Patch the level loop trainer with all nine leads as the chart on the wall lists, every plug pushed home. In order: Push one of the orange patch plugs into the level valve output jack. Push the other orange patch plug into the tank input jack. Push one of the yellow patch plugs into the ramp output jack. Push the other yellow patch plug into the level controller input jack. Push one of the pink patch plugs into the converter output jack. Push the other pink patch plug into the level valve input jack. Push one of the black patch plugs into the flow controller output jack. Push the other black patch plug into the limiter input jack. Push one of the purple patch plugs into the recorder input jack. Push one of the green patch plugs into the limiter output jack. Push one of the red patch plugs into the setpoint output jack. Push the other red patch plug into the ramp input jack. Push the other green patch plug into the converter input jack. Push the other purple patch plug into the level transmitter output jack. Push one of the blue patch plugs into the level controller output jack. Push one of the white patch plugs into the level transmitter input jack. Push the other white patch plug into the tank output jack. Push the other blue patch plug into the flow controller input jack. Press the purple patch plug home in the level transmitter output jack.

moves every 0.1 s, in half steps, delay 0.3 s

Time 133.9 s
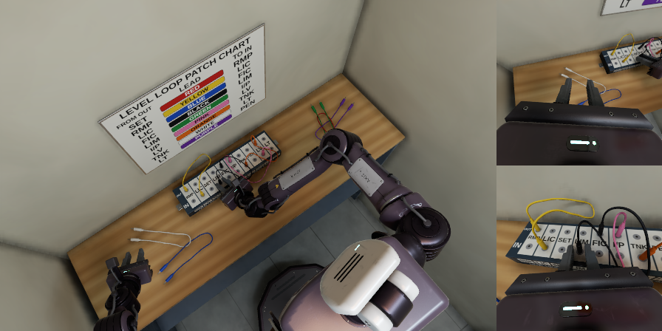C568 R458817360437550559568500573021e554726351 L401774289481570569596500527028e441711171

R521478484
R539456469
R556438459502500497508
R575434470509498484500
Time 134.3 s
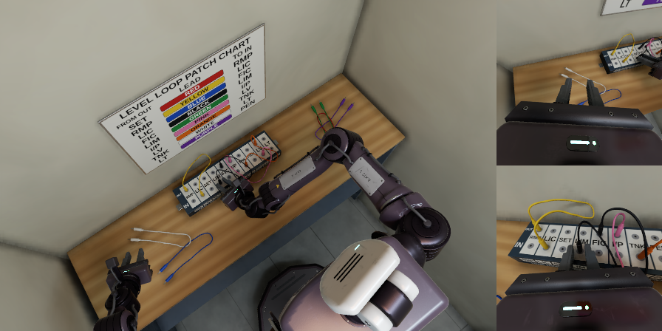C568 R459816359437550559568500573021e554726351 L401774289481570569596500527028e441711171

R591440490515496470500
R598462531519494460500
R600484567520492454500
R600496583519490451500
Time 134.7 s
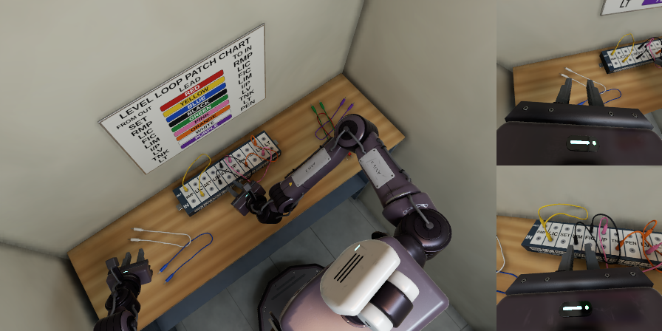C568 R472803352440553560567491574025e563719357 L401774289481570569596500527028e441711171

R601500586516490449500
R601500586514490448500
R601500586512488447500
R599498585509486448500
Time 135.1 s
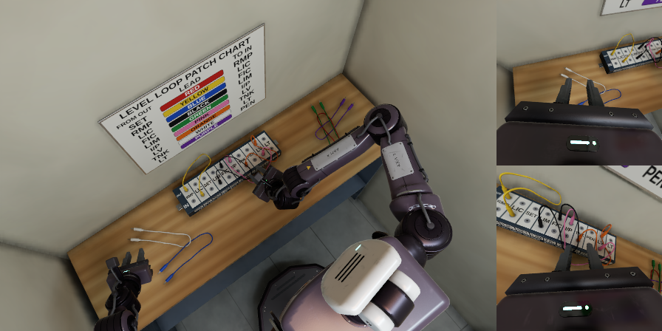C568 R494799366456563564553460575029e582716362 L402774289481570569596500527028e441711172

R602498584508486447500
R602498584505486447500e530464501
R600496583502486448500e523466500
R598496582499484449500
